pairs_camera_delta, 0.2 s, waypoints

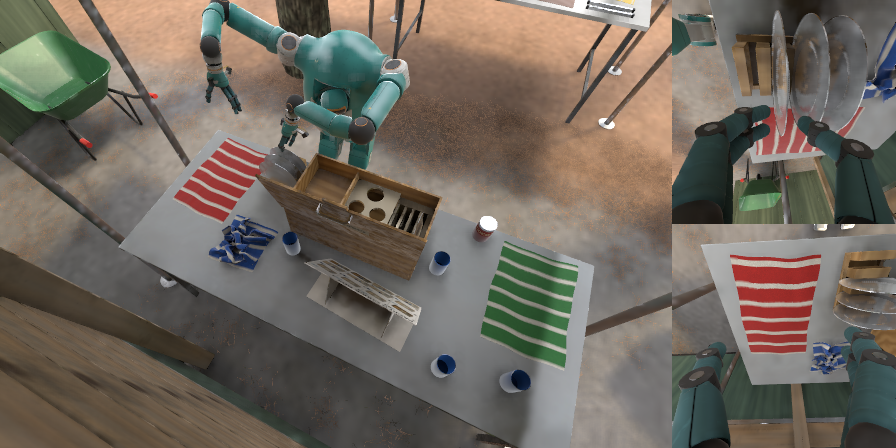R -475 -502 1471, -5 63 77, 90 36 -23, 126, tips 0 -75 146, 12 74 147, -12 74 147. L -221 -344 1533, -28 49 83, -43 71 -56, 30, tips 0 24 146, 12 -23 147, -12 -23 146. Base. Camera 1382, -3 -49 -87

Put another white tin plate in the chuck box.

R: position x=+0 y=+0 z=+0 | L: position x=-2 y=+10 z=+16 rotation rx=+0.0 ry=-0.1 rz=+0.1 grip=-1 thumb thumb_x=+0 thumb_y=+0 thumb_z=+0 index index_x=+0 index_y=+0 index_z=+0 middle middle_x=+0 middle_y=+0 middle_z=+0
